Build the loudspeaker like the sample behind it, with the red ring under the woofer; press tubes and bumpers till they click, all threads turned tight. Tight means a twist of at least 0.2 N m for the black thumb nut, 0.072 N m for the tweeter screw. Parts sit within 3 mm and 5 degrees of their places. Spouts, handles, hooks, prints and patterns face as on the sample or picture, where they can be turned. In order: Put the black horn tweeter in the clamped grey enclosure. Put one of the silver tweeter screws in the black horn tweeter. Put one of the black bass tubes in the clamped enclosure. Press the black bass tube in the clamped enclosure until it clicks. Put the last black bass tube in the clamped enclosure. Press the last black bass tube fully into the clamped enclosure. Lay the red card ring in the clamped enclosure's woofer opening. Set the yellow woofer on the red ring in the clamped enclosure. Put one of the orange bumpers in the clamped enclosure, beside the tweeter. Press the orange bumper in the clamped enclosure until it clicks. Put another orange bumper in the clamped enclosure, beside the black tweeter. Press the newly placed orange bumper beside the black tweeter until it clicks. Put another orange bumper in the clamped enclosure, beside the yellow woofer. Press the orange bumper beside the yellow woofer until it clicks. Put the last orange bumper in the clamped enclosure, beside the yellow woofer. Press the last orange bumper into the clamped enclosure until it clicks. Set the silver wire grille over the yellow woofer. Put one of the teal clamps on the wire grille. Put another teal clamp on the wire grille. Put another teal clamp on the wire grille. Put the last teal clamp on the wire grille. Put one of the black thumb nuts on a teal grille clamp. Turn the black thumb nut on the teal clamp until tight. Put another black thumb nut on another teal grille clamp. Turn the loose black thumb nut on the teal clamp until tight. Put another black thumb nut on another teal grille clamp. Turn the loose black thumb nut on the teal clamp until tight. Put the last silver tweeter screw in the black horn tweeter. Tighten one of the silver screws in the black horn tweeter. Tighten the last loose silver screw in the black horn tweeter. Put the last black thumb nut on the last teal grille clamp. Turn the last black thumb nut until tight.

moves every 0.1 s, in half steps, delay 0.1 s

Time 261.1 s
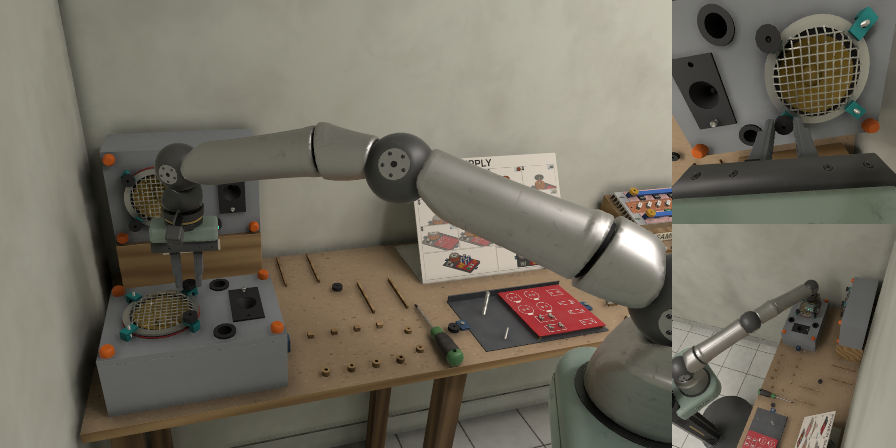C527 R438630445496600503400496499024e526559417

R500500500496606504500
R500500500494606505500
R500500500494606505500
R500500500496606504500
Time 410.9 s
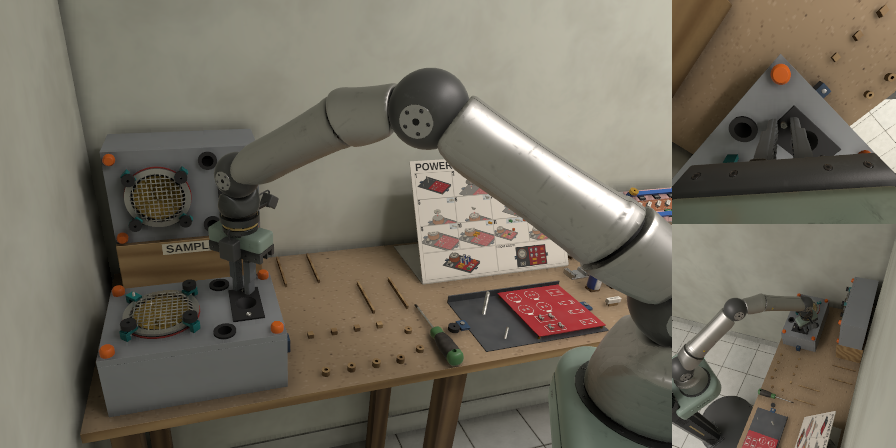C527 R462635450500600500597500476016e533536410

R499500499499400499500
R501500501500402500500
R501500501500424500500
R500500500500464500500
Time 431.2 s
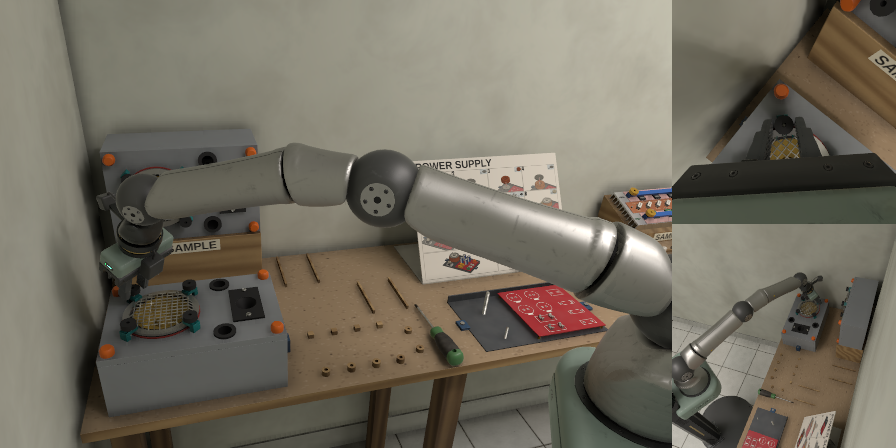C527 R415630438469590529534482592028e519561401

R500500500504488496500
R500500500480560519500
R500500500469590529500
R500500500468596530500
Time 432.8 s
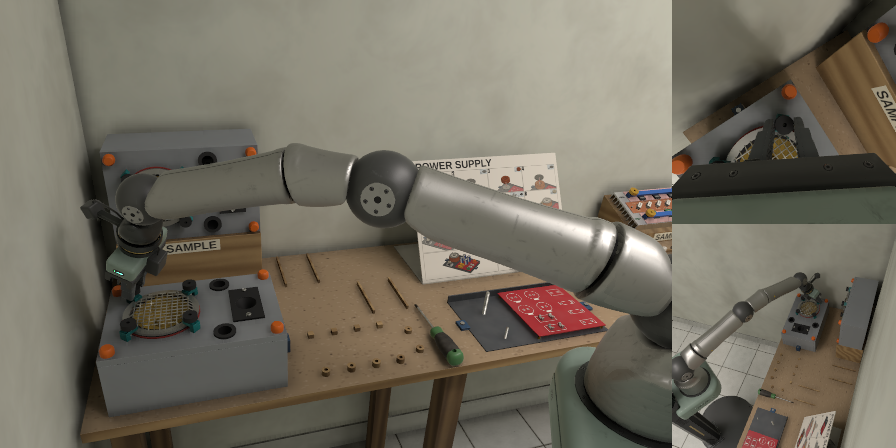C527 R415630438470591529540485590024e519561400

R500502500466596531500
R500502500471590530500
R500500500482556519500
hold
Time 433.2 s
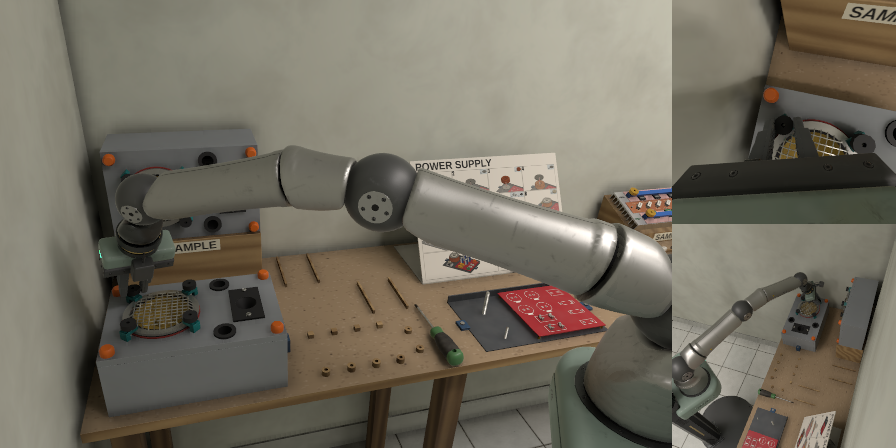C527 R415630438469590530589516544024e519561398

R500498500499502501500
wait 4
R500496500
hold
hold
R500496500515460486505
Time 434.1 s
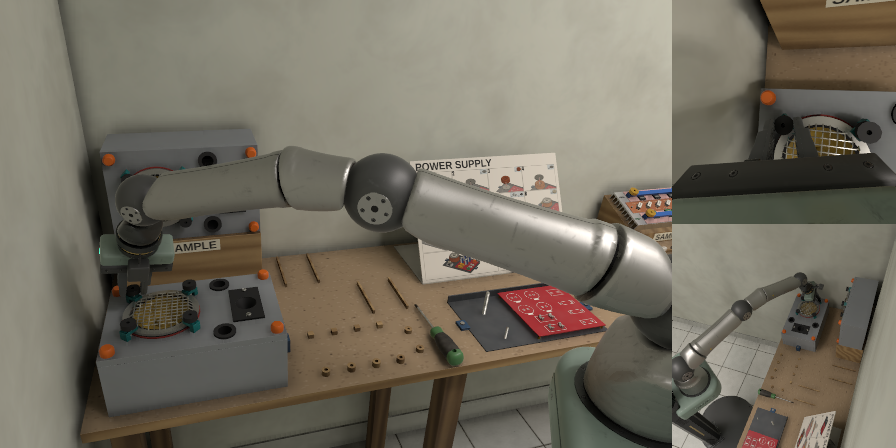C527 R415630438469590529590517541023e519561398

R500496500528418474500
R500500500531404469500
R501502501532402467500
R501502501534404469500
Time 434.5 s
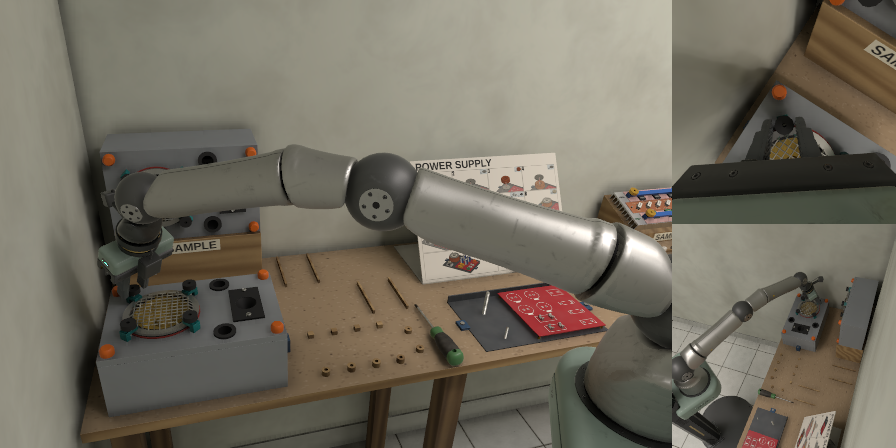C527 R414630438469591529552490585028e519561399

R501500499528418474493
R500502497504486496500
R499500501480560519500
R499502501468592530500
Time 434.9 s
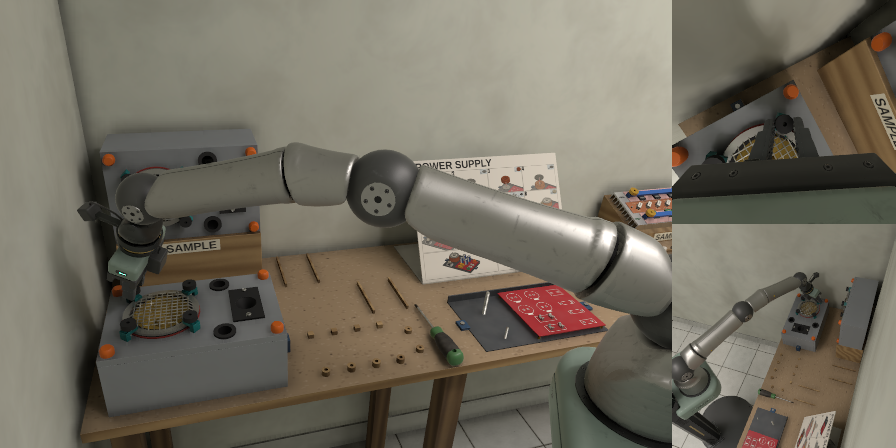C527 R415630438469591529522477595024e519560400

R499502501466598531500e500502497
R500502500466598531500
R499502501474584527505
R500502500496514504500
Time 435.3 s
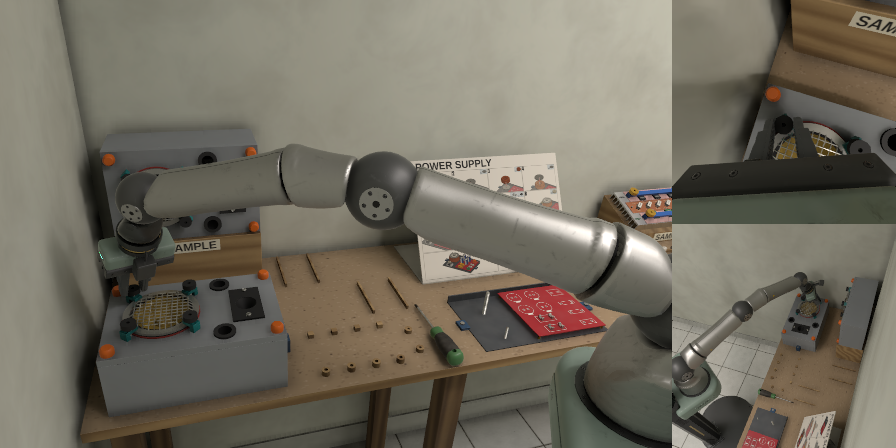C527 R415630438470591530586512550024e519561398

R500500500520440481500
R500500503531408471500
R500500500532404470500
R500500500532404470500
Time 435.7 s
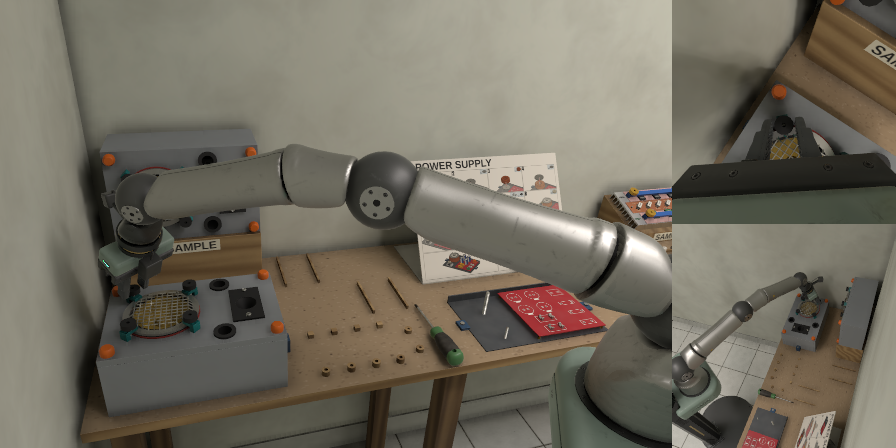C527 R415630438469591529552490585028e519561400

R499498499529416473493
R500500500506486495500
R500502500480560519500
R500502500468592530500
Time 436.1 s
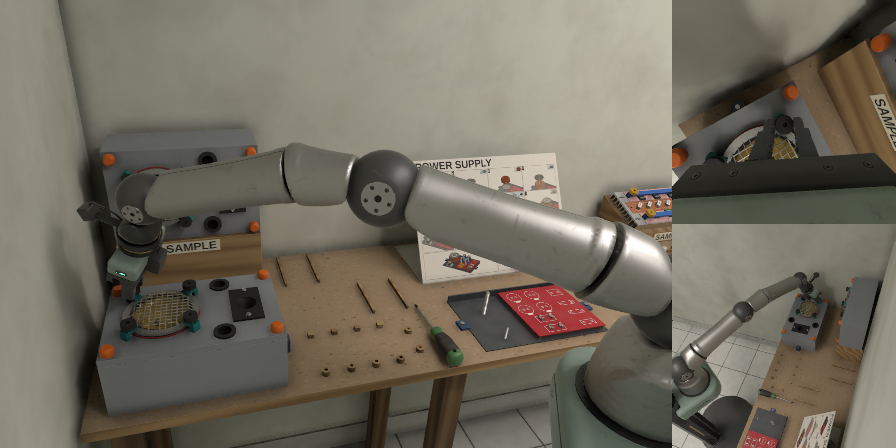C527 R415630438469590530531480593024e519560400

R500502500466598531500
R500502500468596530500
R499500501472582526505
R500498500494514505500
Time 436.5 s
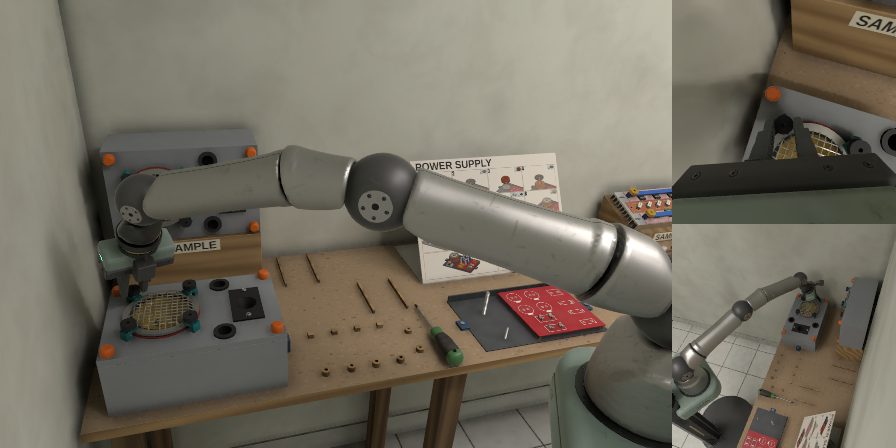C527 R415630438470591530582509556025e519561398

R500500500519440482500
R500500500531408471500
R500500500534404469500
R500500500534404469500
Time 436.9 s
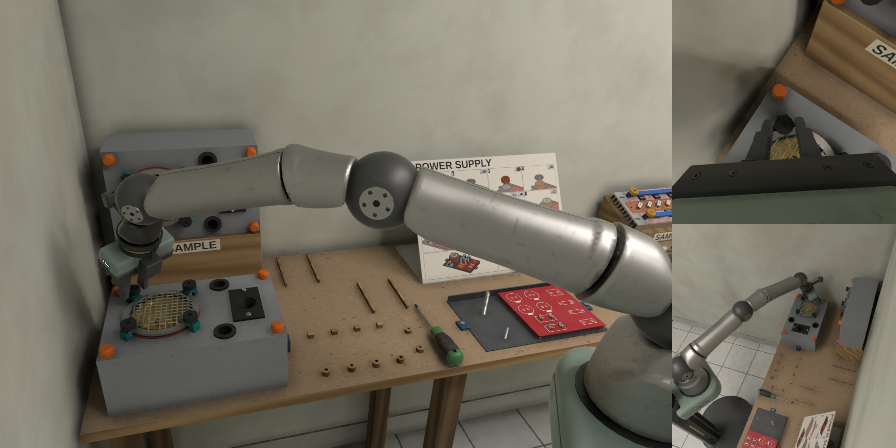C527 R415630438469591529552490585028e519561399

R500500500529416473493
R500500500504486496500
R500500500480560519500
R500500500469592529500
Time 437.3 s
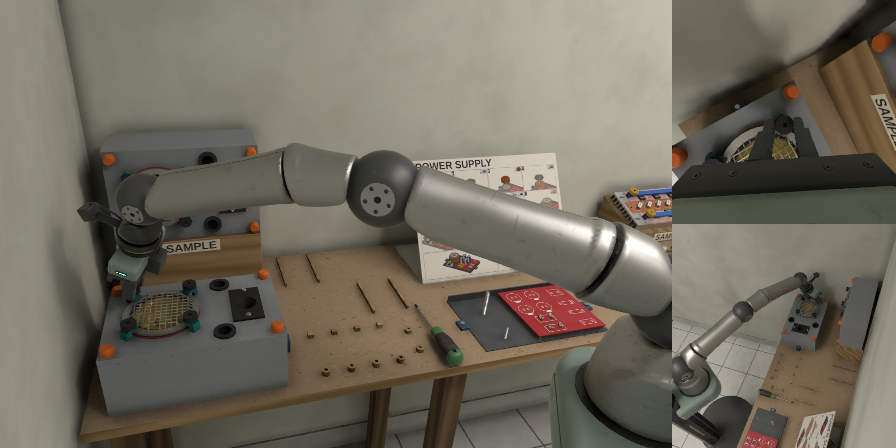C527 R415630438469591529523477595024e519561400

R500500500466598531500
R500502500466598531500
R500502500472582526505e501502501
R500502500496514504500
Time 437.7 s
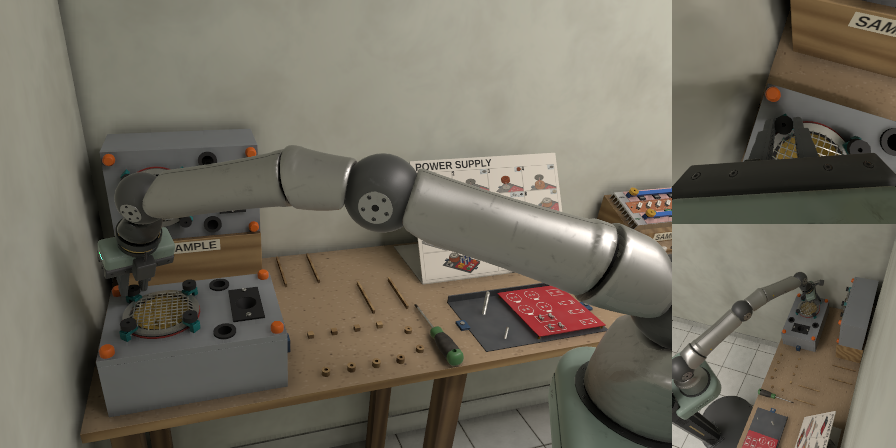C527 R415630438470591529586512550028e519561399

R501500501519440482500
R500500500531408471500
R499500501534404469500
R499500499534404469500
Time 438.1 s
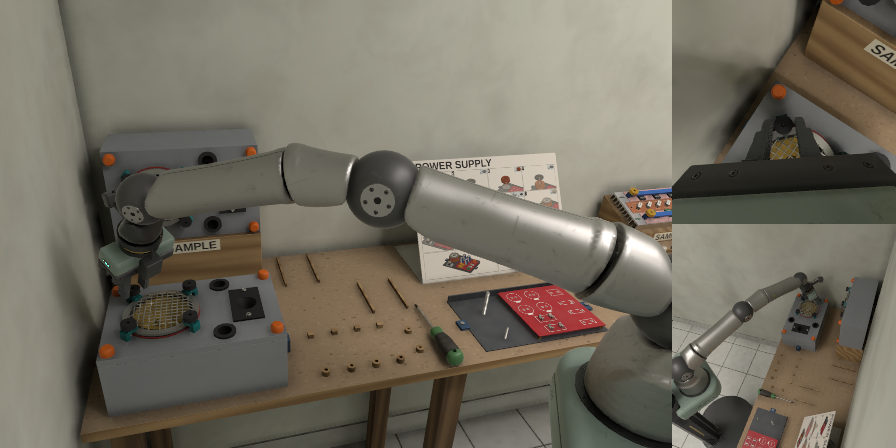C527 R415630438470591530543486589028e519561400

R500500500528416474493
R501500501504486496500
R500500500480560519500
R500500500469592529500
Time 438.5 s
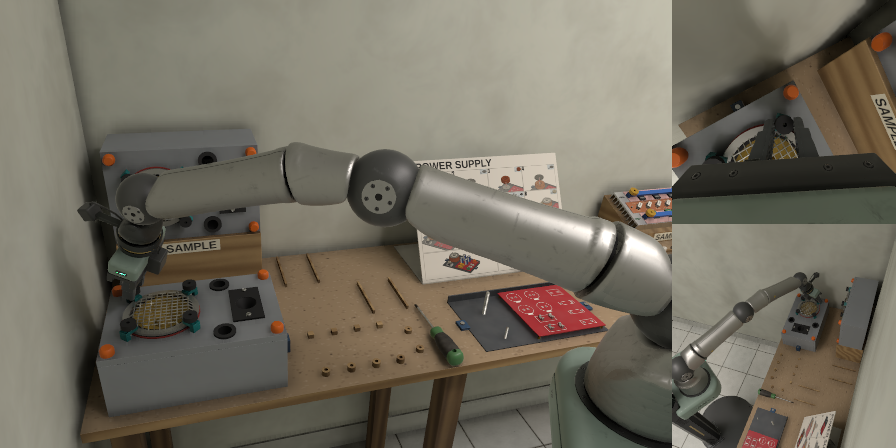C527 R415630438469590529523477595024e520561401

R500502500466598531500
R500502500466598531500
R500502500472582526505
R500500500496514504500
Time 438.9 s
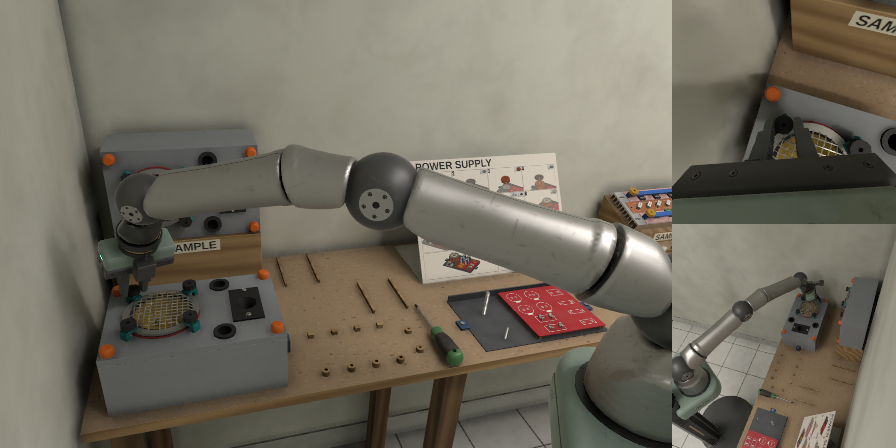C527 R415630438470591529586512550028e519561399

R500500500520440481500
R499500501531408471500
R499500501532404470500
R500500500532404470500
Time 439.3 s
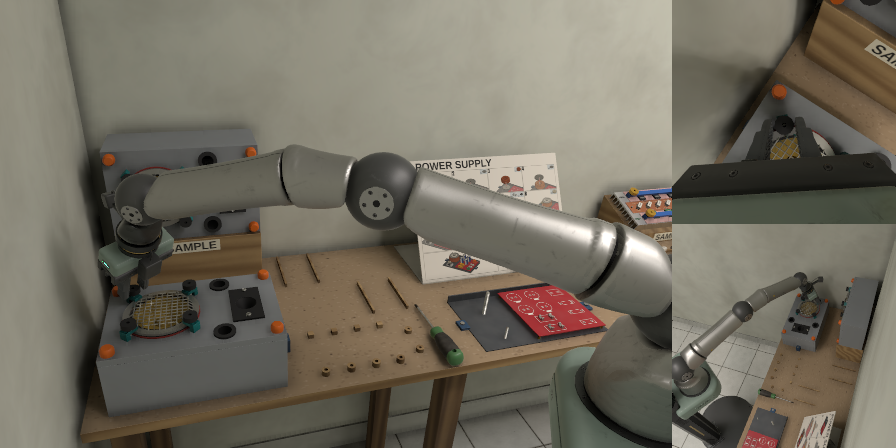C527 R415630438469590529552490585028e519561400

R501500499529416473493
R500498500506486495500
R500500500480560519500
R500500500468592530500
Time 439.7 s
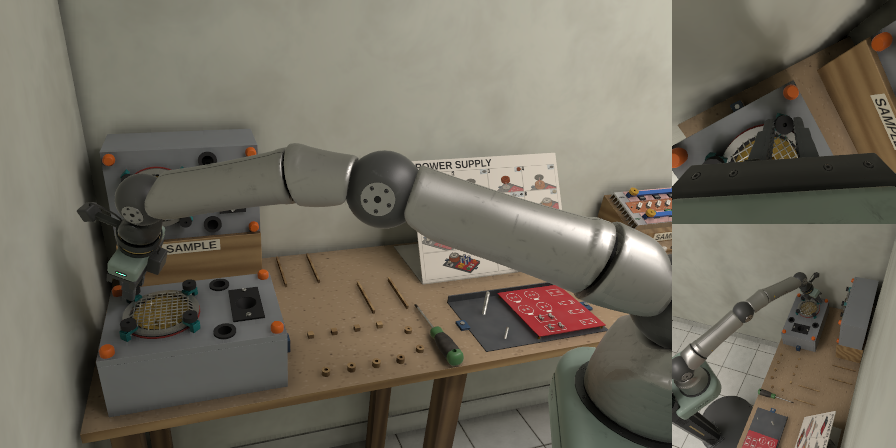C527 R415630438469591530523477595024e519561401

R500502500466596531500
R500502500468596530500
R500500500469590529500
R500498500481556518500
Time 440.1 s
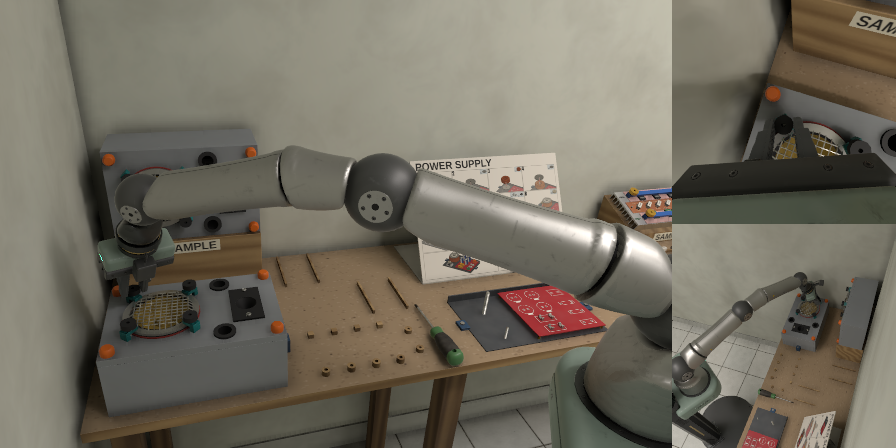C527 R415630438470591529587513548024e519561398

R500498500493518507500
hold
R500498500501500501500
hold
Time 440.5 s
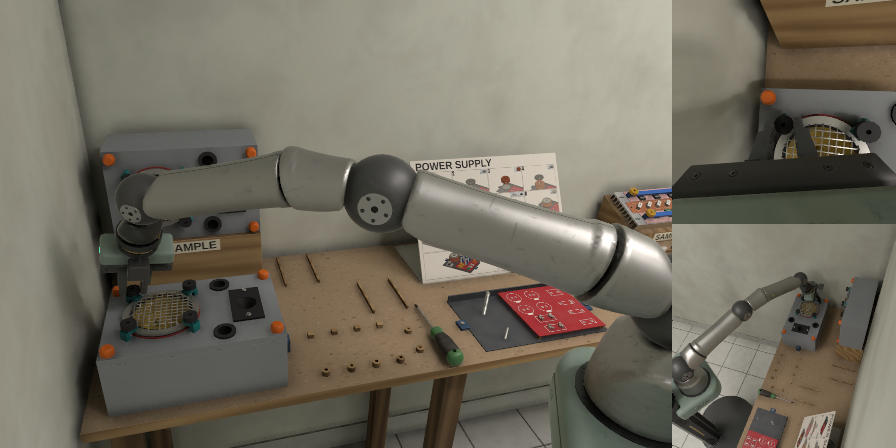C527 R415630438470591529590517541023e519561398

hold
R500498500513458488505
R500500500528416474500
R500500500532404467500
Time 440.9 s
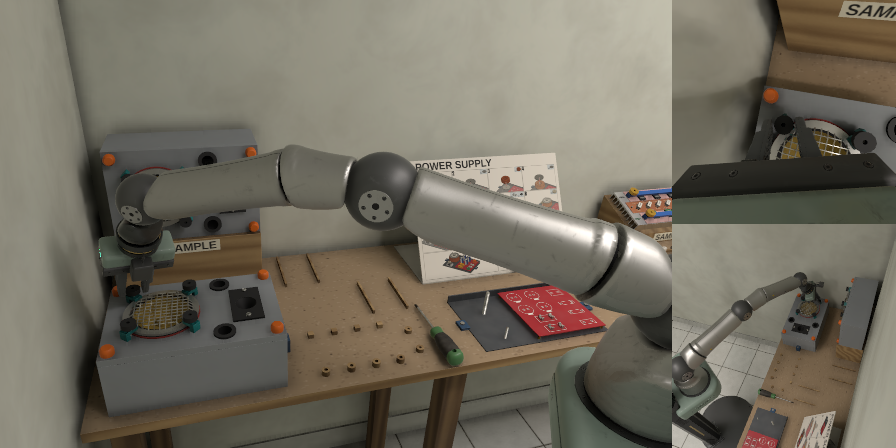C527 R415630438469590529573503568028e519560399

R500500500532404467500
R500500503532404470500
R501500501528418474493
R500502500504486496500
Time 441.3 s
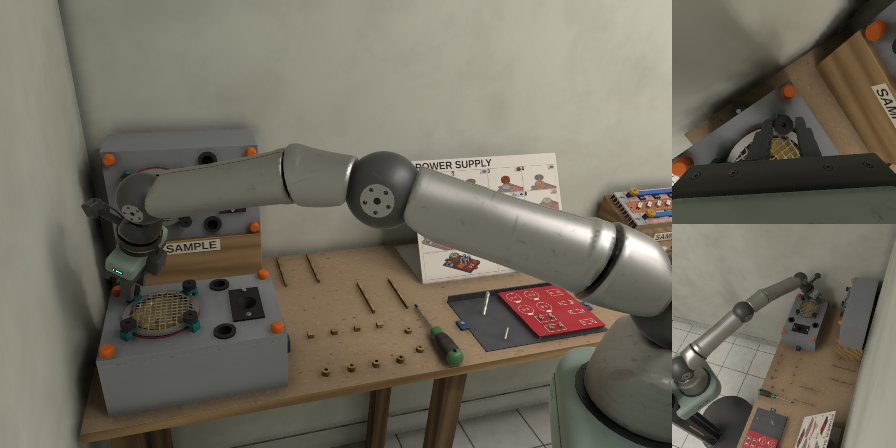C527 R415630438469591529510473596024e519561401

R499500501480560519500
R499502501469592529500
R501504501468598530500
R500504500468598533500
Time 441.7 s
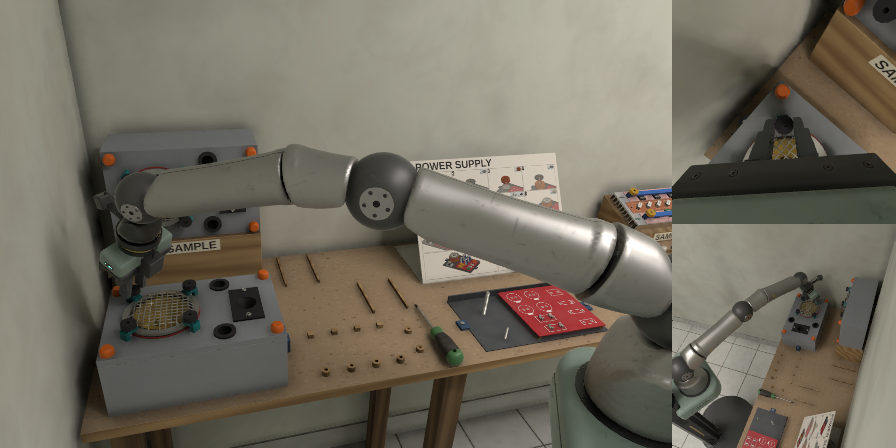C527 R415630438470591529565497576023e519561399

R500502500472584529505
R500500500496514504500e501502507
R500500500519440479500
R500500503529410470500
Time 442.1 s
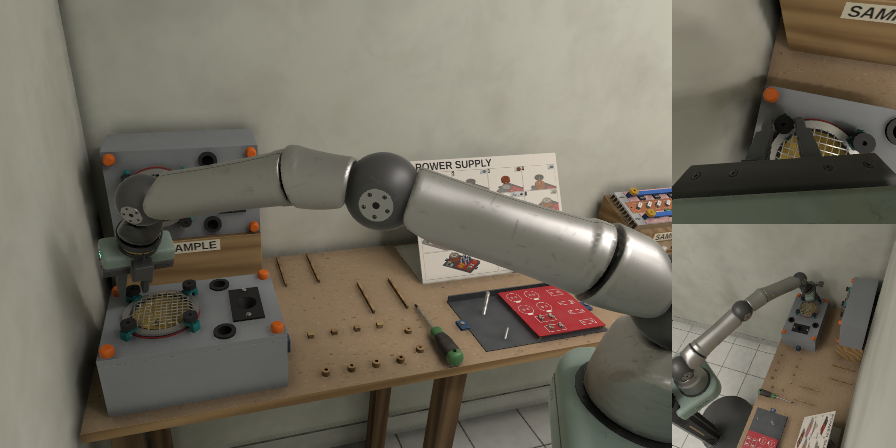C527 R415630438470591529574503568028e519561400

R500500500532404470500
R499500499532402470500
R500498500528416474493
R500500500506486495500
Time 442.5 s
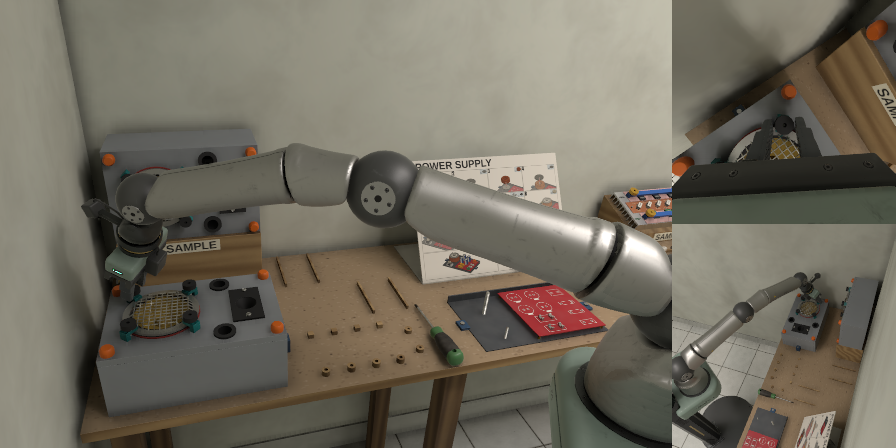C527 R415630438469591529510473596024e520561402

R500500500481560518500
R500500500468592530500
R500502500466598531500
R500502500468598530500
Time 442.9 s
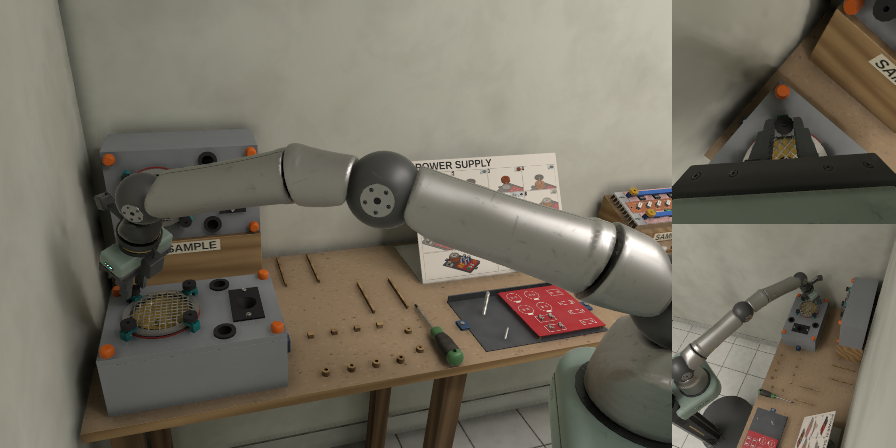C527 R415630438470591529565497576023e519561400

R500500500474584527505
R500498500496514507500
R500498500519440482500
R499500501529408470500
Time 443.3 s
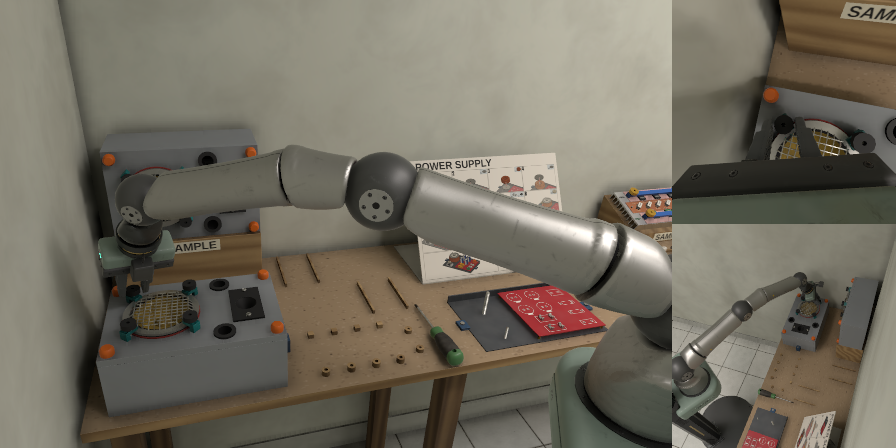C527 R415630438469590529574503568028e519560399

R500500500534404469500
R501500501534404469500
R500500500528416474493
R500502500504486496500
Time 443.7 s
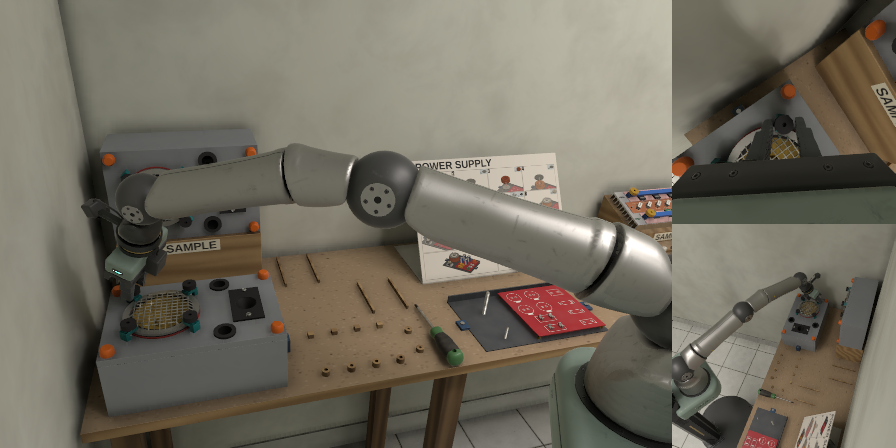C527 R415630438469591529510473596024e520561401

R500502500480560519500
R500502500469592529500
R500502500466598531500
R500502500466596531500
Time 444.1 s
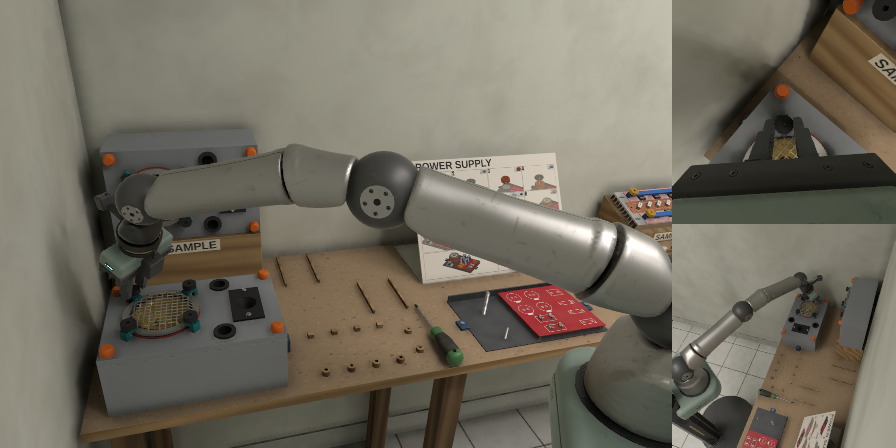C527 R415630438469591530558493581023e519561400

R500500500472582526505
R500498500496514504500
R500498500519440482500
R500500500531410471500
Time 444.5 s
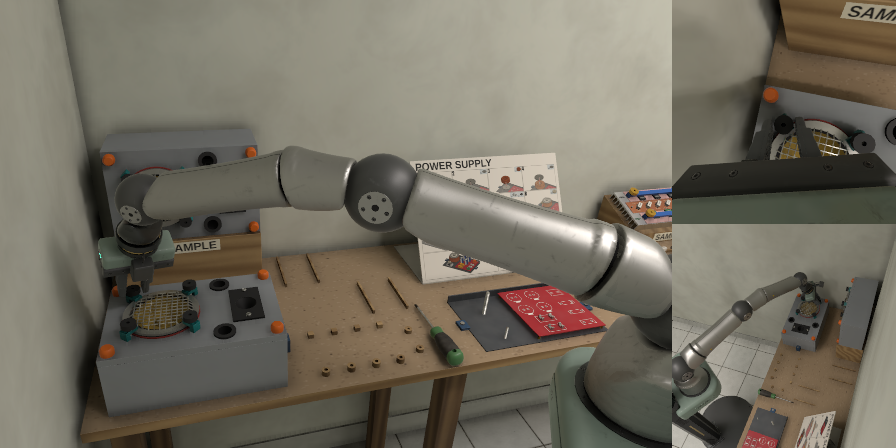C527 R415630438469591529573503568028e519561399

R500500500534404469500
R500500500534404469500
R500500503528416474493
R500500500504486496500
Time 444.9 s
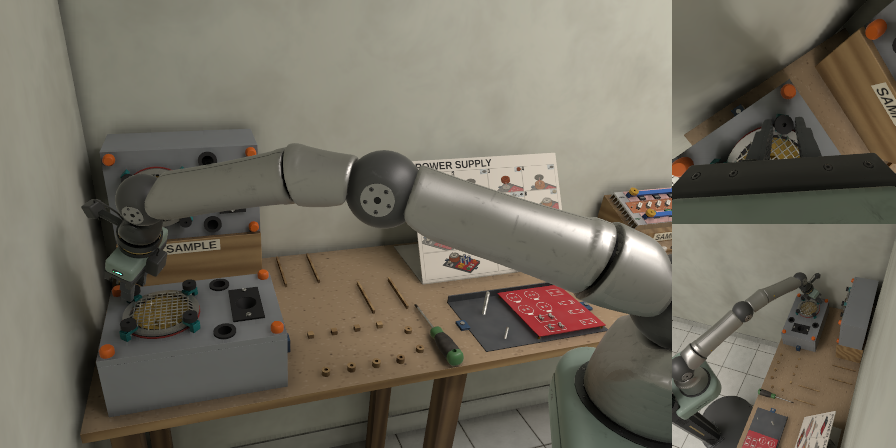C527 R415630438469590529510473596024e519560401

R500500500480560519500
R500500500469592529500
R500500500468596530500
R500502500466596531500
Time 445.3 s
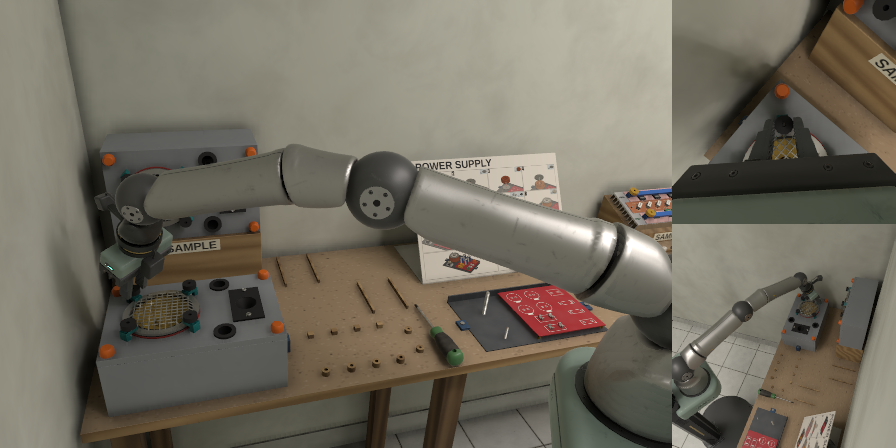C527 R415630438470591529565497576023e519561399

R500500500471584527505e500500500
R500498500496514504500
R500498500520440481500
R500500500531410471500
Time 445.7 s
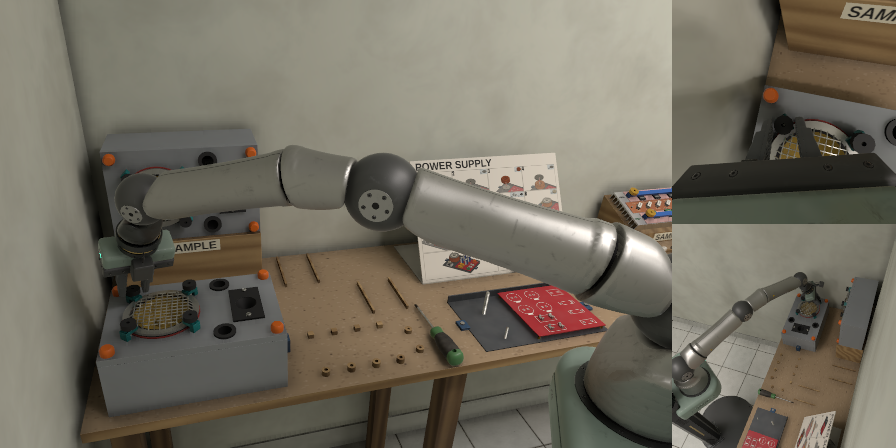C527 R415630438470591529574503568028e519561399

R500502503532404470500
R500500500532402470500
R499500499529416473493
R500500500506486495500
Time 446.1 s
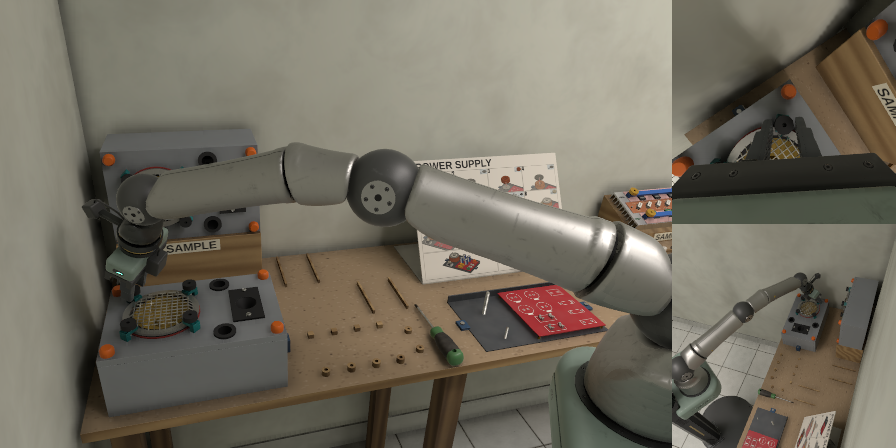C527 R415630438469590529510472596024e519561401

R500502500480560519500
R501502501468592530500
R500502500466598531500
R499502501468598530500
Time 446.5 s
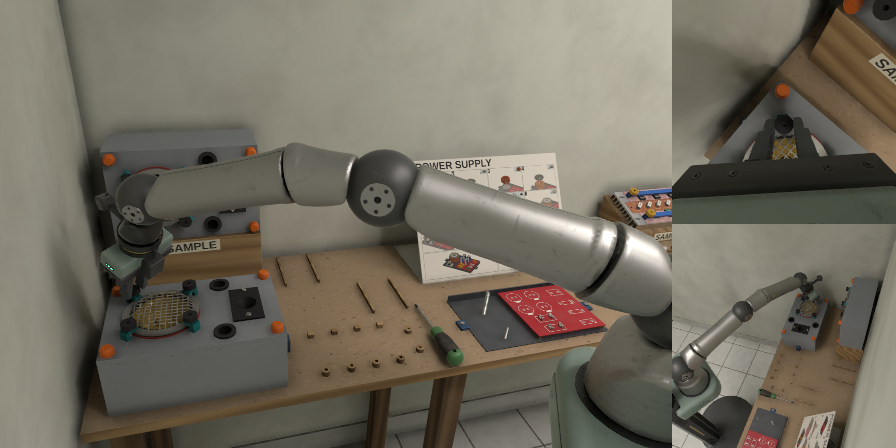C527 R415630438469591529565497576023e519560399

R499500501469590529500
R499500501482554519500
R500498500494518508500
hold
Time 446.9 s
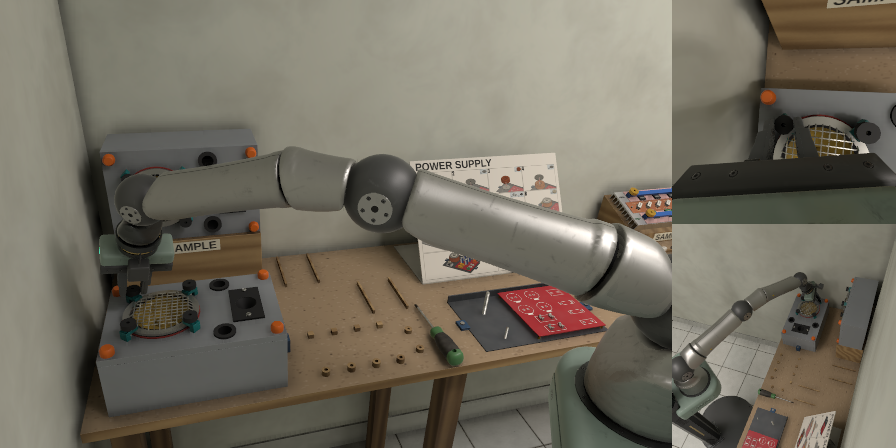C527 R415630438470590530590517541024e519561398

R500500500500500500500
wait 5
R500502500
hold
hold
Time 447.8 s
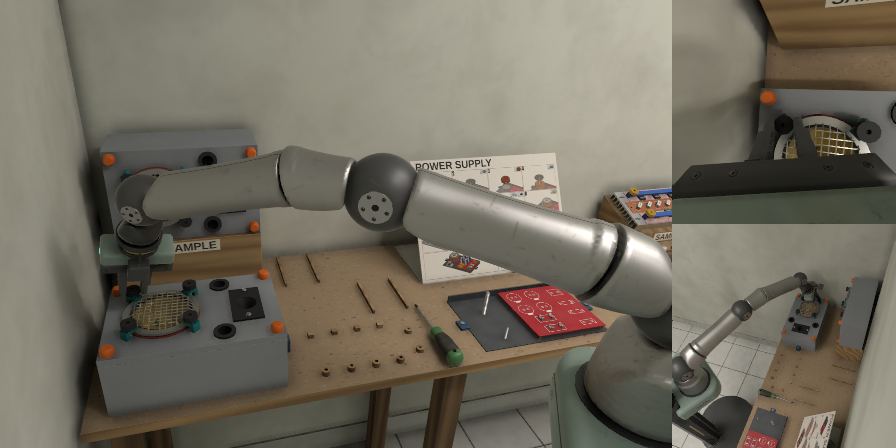C527 R415630438469590530590517541023e519561398

R500502500515458486505
R500502500526416473500
R500502500531404469500
R499500501532404470500
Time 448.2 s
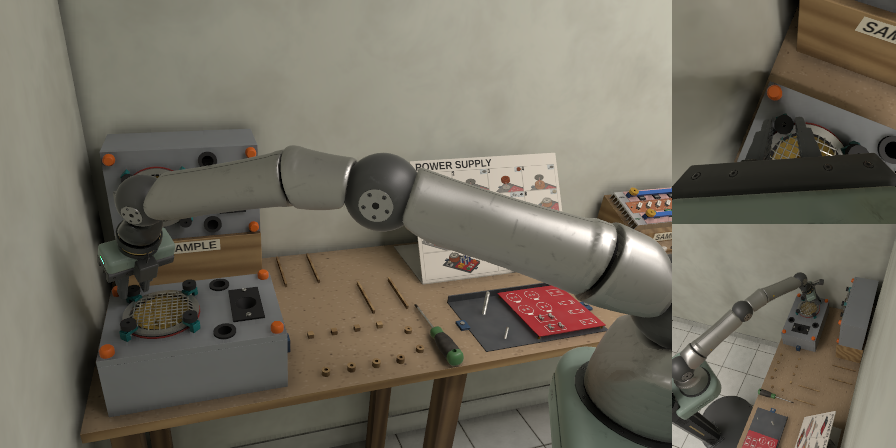C527 R415630438470591529567499574028e519561399

R500498500532404470500
R500500500529418473493
R500500500506486495500
R500500500480560519500
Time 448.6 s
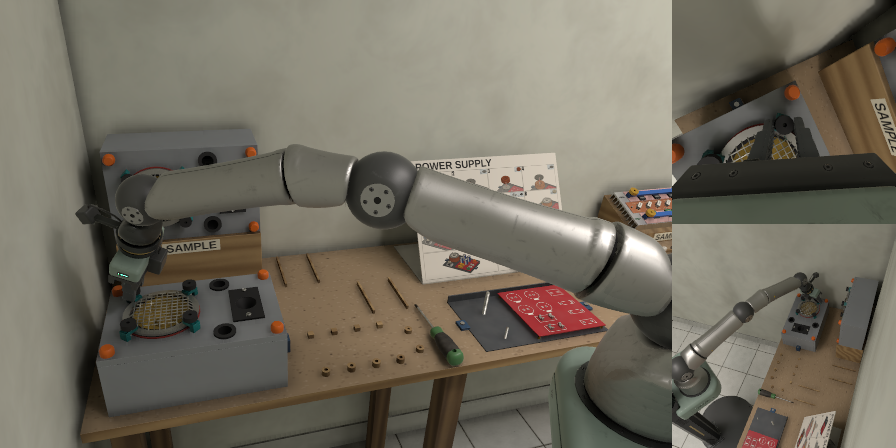C527 R415630438470591529515474595024e519561401

R497500500469592531500
R499502501468598533500
R500504500466598531500
R500502500471584527505
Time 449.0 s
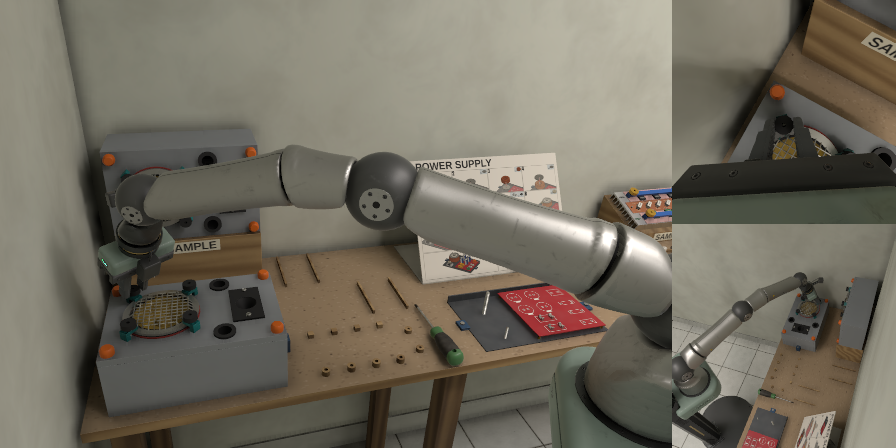C527 R415630438470591530578506563023e519561398

R500500500494514505500
R500500500520440481500
R500500500531408471500
R500500500534404469500
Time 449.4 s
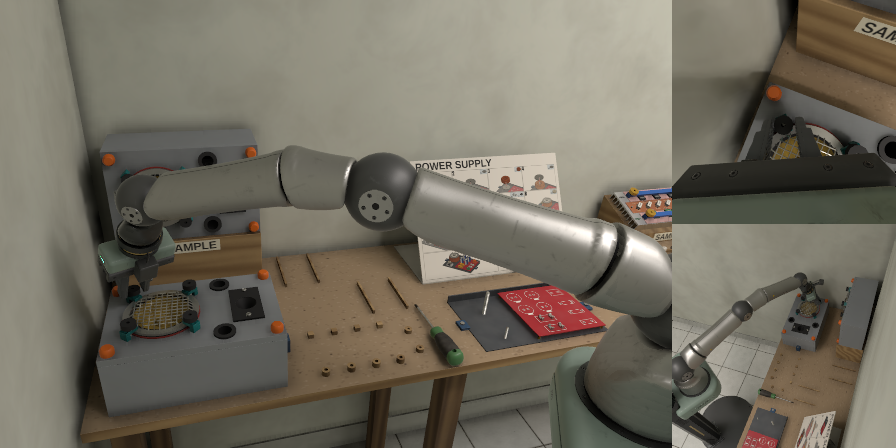C527 R415630438469591529560495580028e519561399

R500498503534404469500
R500500500526418473493e504506516
R500500500504486496500
R500500500480560519500
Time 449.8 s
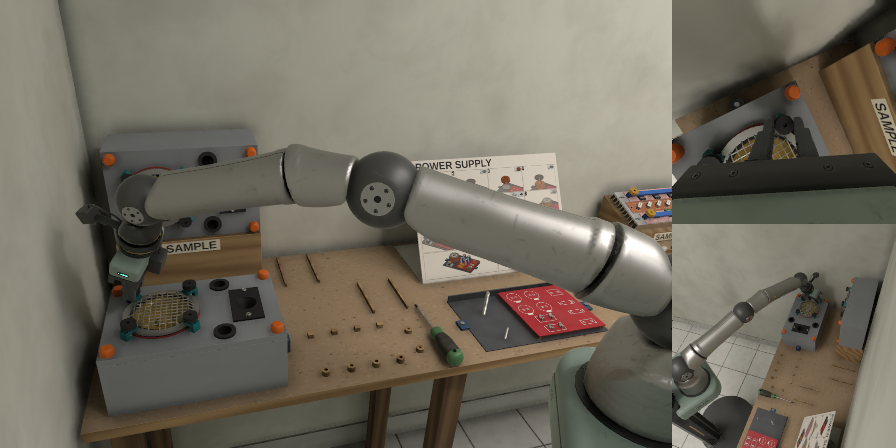C527 R415630438469591529510473596024e519561401

R500500500469592529500
R500502500468596530500
R500504500466596531500
R500504500471584527505
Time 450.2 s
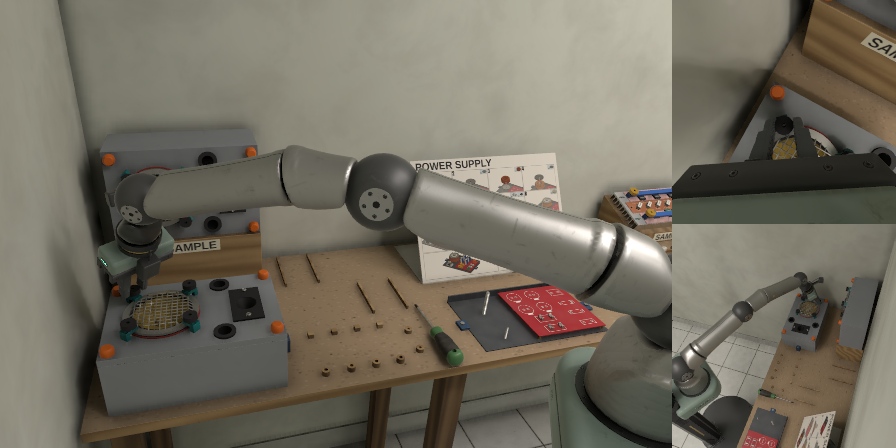C527 R415630438469591529578506563023e519561399

R500502500496514504500
R500500500520440481500
R500500500531408471500
R500500500532404470500
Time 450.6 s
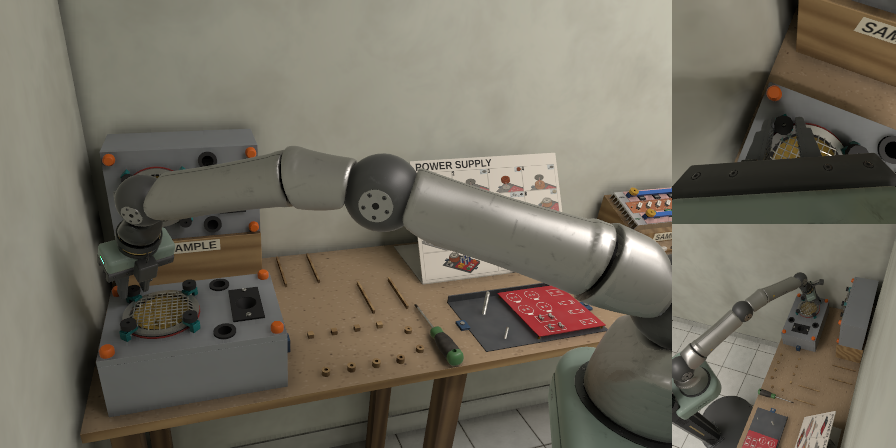C527 R415630438469591529567498574028e519561399

R500500500534404469500
R500498500529416473493
R500500500504486496500
R500500500480560519500
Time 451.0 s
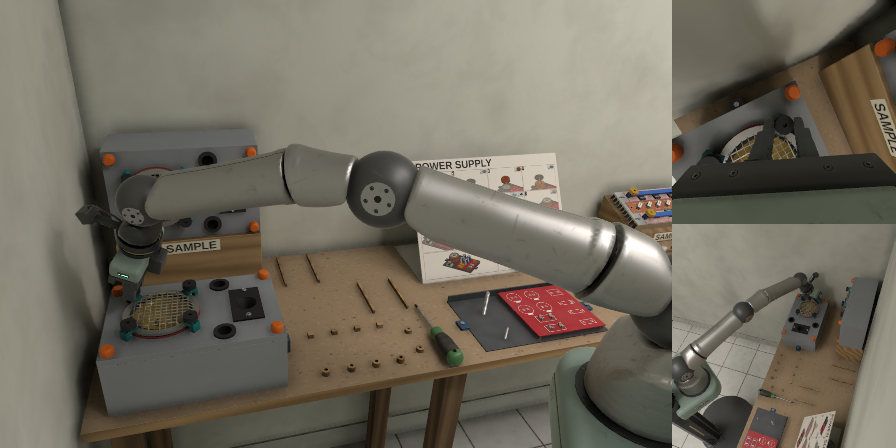C527 R415630438469590529515474595024e519561401

R500500500469592529500
R500502500466598531500
R500504500466598531500
R500502500471582527505
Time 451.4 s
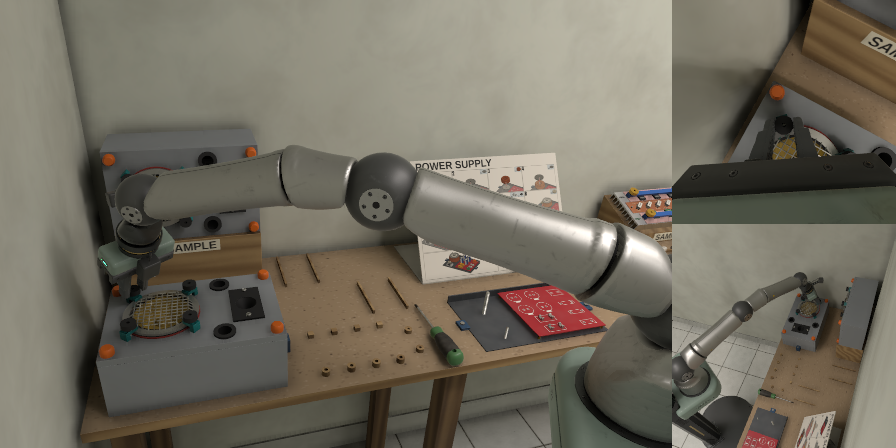C527 R415630438469591530572502569023e519561399

R500502500496514504500
R500500500520440481500
R499500499531408471500
R500498500532404470500
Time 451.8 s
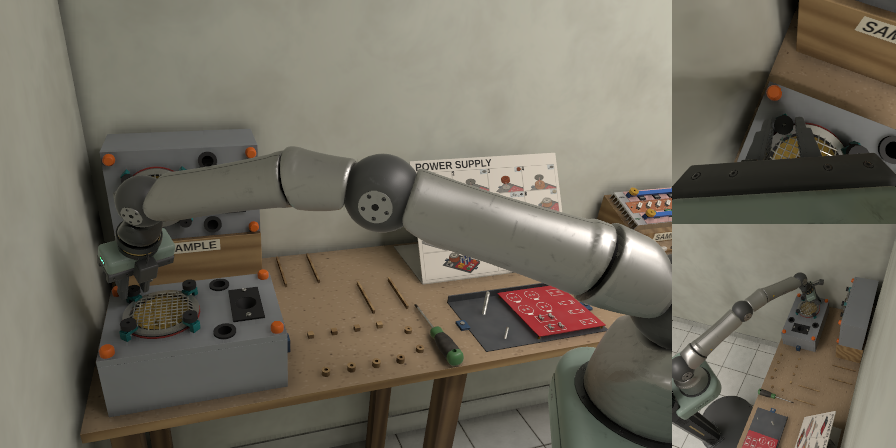C527 R415630438469590529560494580028e519561399

R501500501534404469500
R501500501529416473493
R500500500504486496500
R500500500480560519500
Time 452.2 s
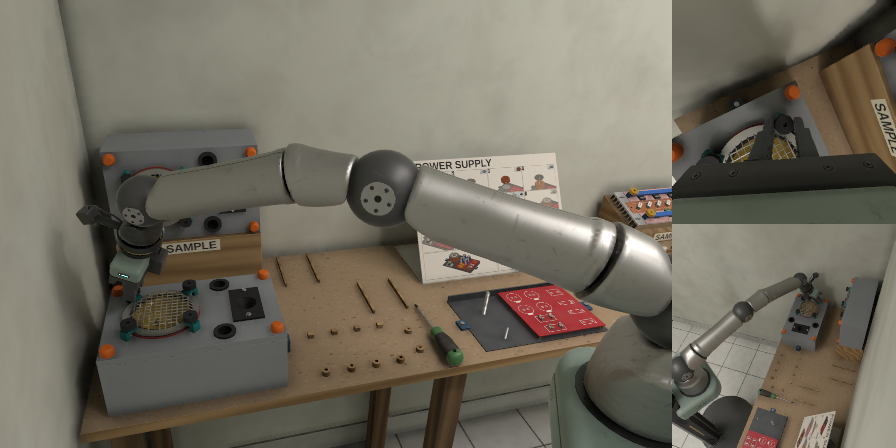C527 R415630438469590529509472596024e519560401

R499500501469592529500e499506499
R500502500466598531500
R500504500466596531500
R500502500472582526505
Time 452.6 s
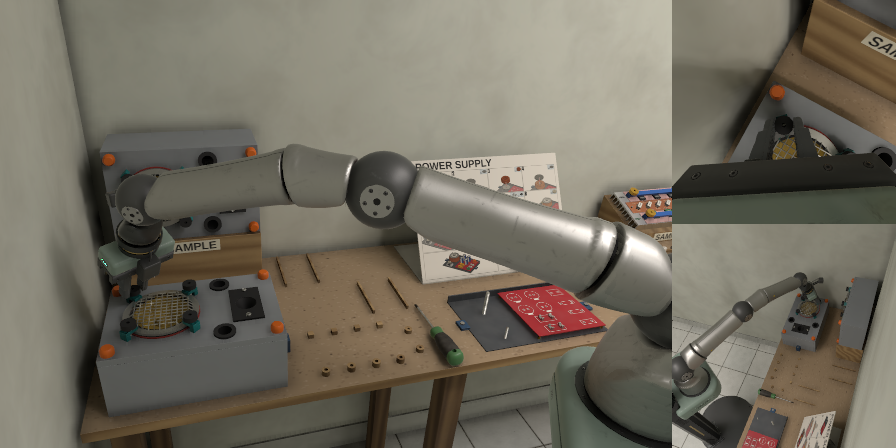C527 R415630438469590530572502569023e519561400

R500502500496514504500
R500500500519442482500
R500500500531410471500
R500498500534402469500
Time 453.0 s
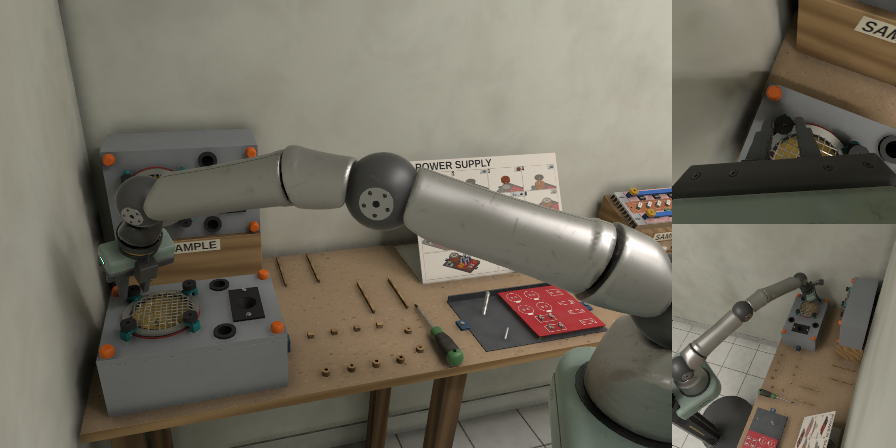C527 R415630438469590529567499574028e519561399

R500500500532402467500
R500500500526418473493
R500500500504488496500
R500500500480560519500
